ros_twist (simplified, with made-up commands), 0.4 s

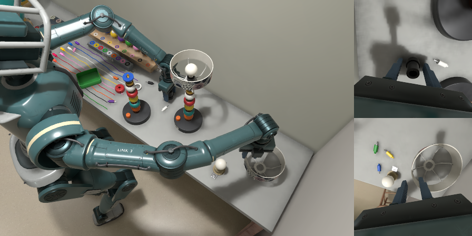R 588 -475 128, 0 0 -100, 84 -54 0, 30. L 517 -14 20, -1 0 -100, -89 -45 1, 54. Base. Camera 159 -678 1026, 27 45 -85, 85 -52 -1

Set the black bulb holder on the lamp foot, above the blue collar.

right_twist: {linear: {x: 0.000, y: 0.000, z: 0.000}, angular: {x: 0.00, y: 0.00, z: 0.00}}
right_gripper: {position: 0.030}
left_twist: {linear: {x: 0.001, y: 0.001, z: -0.001}, angular: {x: 0.02, y: -0.01, z: 0.00}}
left_gripper: {position: 0.027}
cmd_vel: {linear: {x: 0.000, y: 0.000}, angular: {z: 0.000}}
